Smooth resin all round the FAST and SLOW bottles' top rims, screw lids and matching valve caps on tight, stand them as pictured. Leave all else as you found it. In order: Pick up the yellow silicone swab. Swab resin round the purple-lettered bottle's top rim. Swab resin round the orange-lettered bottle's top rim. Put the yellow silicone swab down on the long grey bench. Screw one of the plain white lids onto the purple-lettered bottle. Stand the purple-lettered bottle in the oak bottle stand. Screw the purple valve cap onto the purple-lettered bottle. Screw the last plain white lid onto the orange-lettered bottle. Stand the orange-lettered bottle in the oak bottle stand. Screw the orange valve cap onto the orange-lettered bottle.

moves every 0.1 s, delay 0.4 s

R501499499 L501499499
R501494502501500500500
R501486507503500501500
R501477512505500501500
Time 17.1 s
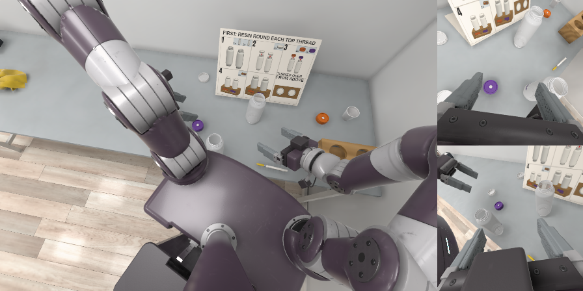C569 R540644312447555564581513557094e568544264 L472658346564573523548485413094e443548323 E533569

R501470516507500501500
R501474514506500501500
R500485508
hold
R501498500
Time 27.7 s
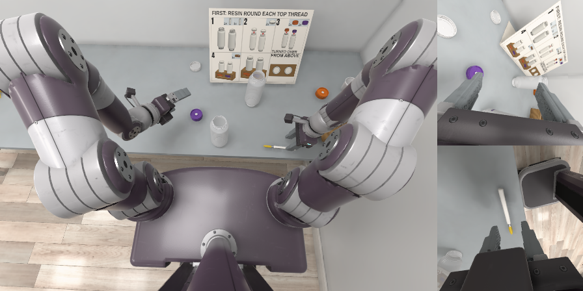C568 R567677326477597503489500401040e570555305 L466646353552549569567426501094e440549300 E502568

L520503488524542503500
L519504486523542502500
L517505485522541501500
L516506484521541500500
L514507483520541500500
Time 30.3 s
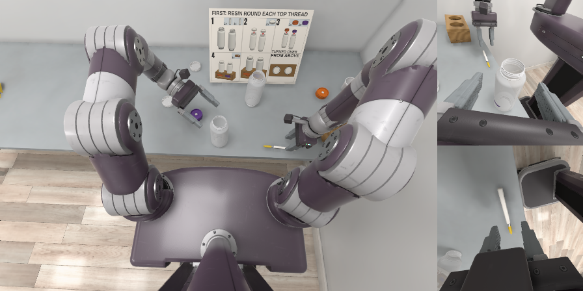C568 R567677325477597503489500401040e570555305 L491651339576539448443500418094e448573328 E502568

R495525501 L526519480496500494500
R496518499 L526513480
R497511499500500500473 L522508483500499499500
R499505499 L514504488
L506501494
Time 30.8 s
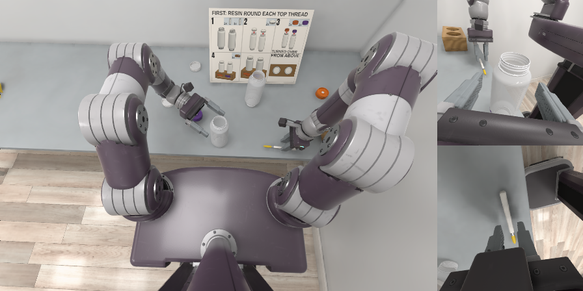C568 R565687327477597502489500401027e571565311 L496660334580522445443500418094e451588334 E502568

L502500498
hold
L500499499
L500499499500500500460
L500499499500500500460
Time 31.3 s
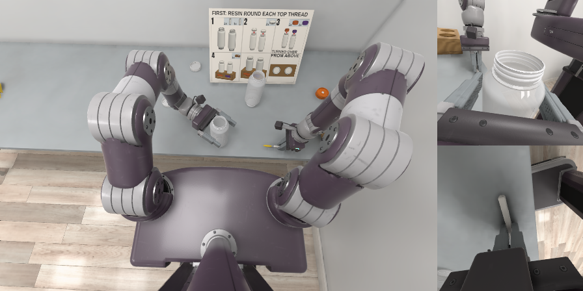C568 R564694328477597503489500401008e571570312 L507666326581517444443500418094e457591334 E502568

L500499499500500500460
L500499499500500500490
L500499498500500500490
L500499498500500500490
L499499499500500500490
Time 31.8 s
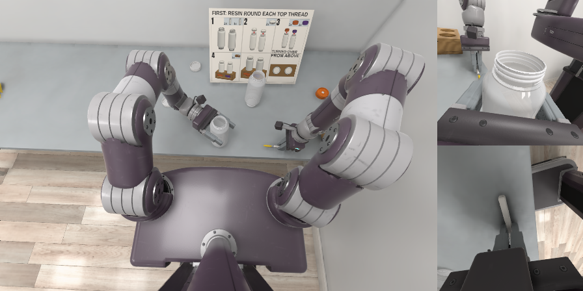C568 R564694328478597503490501401008e571570312 L508666326581517444444500417074e458591334 E502568

hold
L500499499
hold
hold
hold
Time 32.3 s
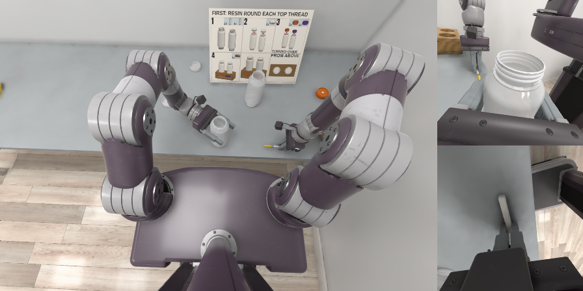C568 R564694328478597503490501401008e571570312 L508666326581517444444500417070e457591334 E502568

R499495497500500500500
R501487499500499499500
R510477508502492496500
R520471515504485492500
R534469525507477487500
R545470533508471483500
R551472538509472481500e502484499
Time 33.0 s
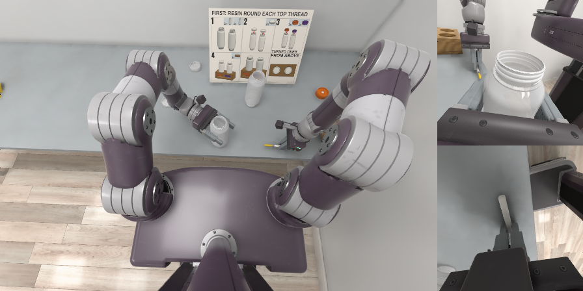C568 R564691328478598503490501400008e570568311 L507665326581517444444500417070e457591334 E502568

R553474541511476480500e502490496
R553475542514483480500
R554476542517489481500
R555478543518491482500
R556479544518492481500
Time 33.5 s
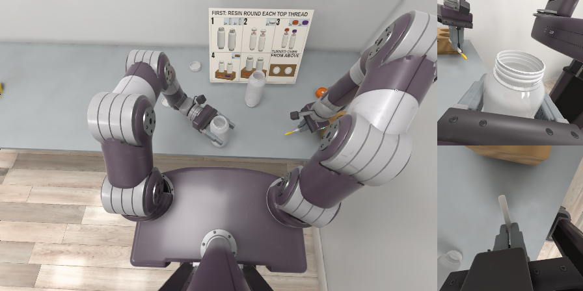C568 R586675344502599512536510407008e571556310 L507665326581517444444500417070e457591334 E502568

R556481544518493480500
R555482541517494479500
R553485538515494478500
R552487538513494478500
R552490537512492477500
